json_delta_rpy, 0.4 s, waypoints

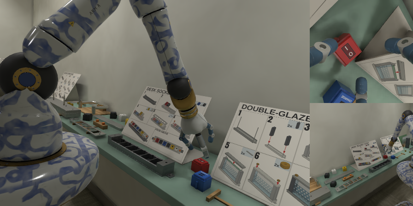R 584 -41 98, 56 1 -83, 43 -86 28, 69, tips 0 -43 147, 37 21 147, -37 21 147. Base. Camera 68 -515 338, 53 84 -15, 85 -52 10

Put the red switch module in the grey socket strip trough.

{"arm": {"position": {"x": 18.0, "y": -0.7, "z": -51.2}, "thumb": {"thumb_x": 0.0, "thumb_y": 0.3, "thumb_z": 0.0}, "index": {"index_x": -0.2, "index_y": 0.1, "index_z": 0.0}, "middle": {"middle_x": -0.3, "middle_y": 0.2, "middle_z": 0.0}}}
